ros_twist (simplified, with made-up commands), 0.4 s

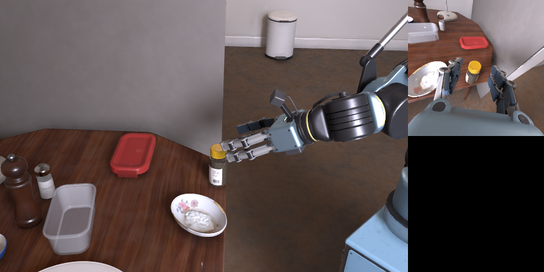R 563 398 136, 82 28 -49, 32 -95 0, 69. Camera 29 980 645, 63 -56 -53, -66 -75 0

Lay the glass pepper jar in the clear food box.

twist: {linear: {x: 0.052, y: 0.021, z: -0.089}, angular: {x: 0.00, y: 0.00, z: 0.00}}
gripper: {position: 0.065}
